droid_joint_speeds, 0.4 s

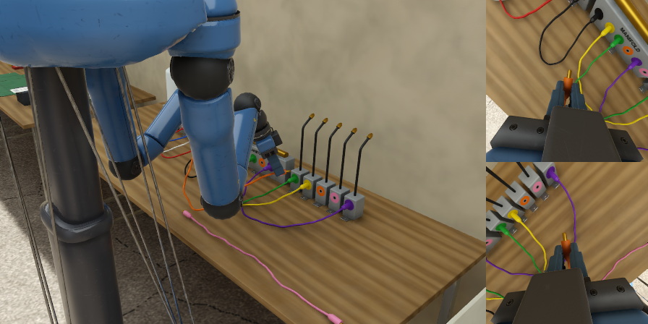R joints -38 14 108 -26 -112 60, 485 -19 198, 35 -24 -90, -57 -82 0, 14. L joints 11 0 126 -12 -103 22, 462 338 198, 33 27 -91, 62 -78 -1, 14. Torso joints 742. Base. Camera -421 -918 822, 59 69 -43, 76 -65 0

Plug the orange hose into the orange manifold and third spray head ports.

[0.27, 0.22, -0.48, 0.31, 0.48, -0.59, 1.00, -0.12, 0.37, -0.62, 0.28, 0.25, -0.45, 1.00, 0.000, 0.000, 0.000, 0.000]
